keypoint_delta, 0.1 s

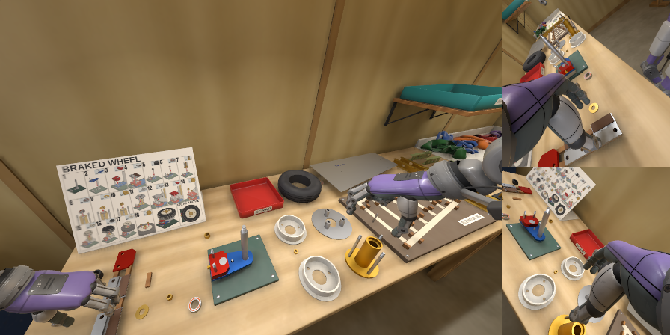R 276 304 256, 1 100 1, -68 0 73, 74, tips 15 2 124, 24 91 125, 6 91 125, -10 40 66. L -350 463 133, 0 100 0, -95 0 -32, 61, tips 15 -9 124, 24 -85 125, 6 -85 125, -10 -40 66. Base. Head 1 33. Camera 1373, 0 54 84, 100 0 0

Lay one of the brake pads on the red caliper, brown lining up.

R500500500503501497497501503t500500500m500500500r500500500 L501509500495500498503500501t500500500i500500500m500500500r500500500 B500500500 E501499
